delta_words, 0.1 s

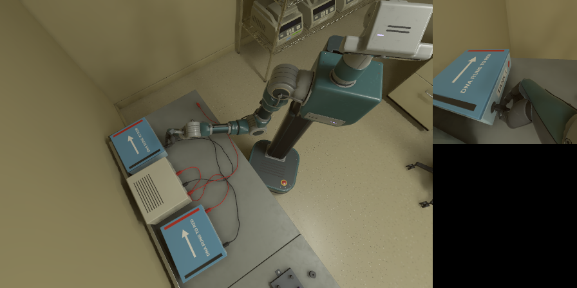R -314 1031 425, -50 73 -47, -54 17 83, 1, tips 15 35 124, 16 58 125, 7 45 63, -10 43 56, -22 42 51. Base. Camera 1077, -4 92 38, 100 5 0

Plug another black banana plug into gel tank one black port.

R left 4 up 1 near 5 tipaway 1 ccw 1 tipleft 2 close 1t505524490i505476489m500500501r500500500l500500500 B500500500
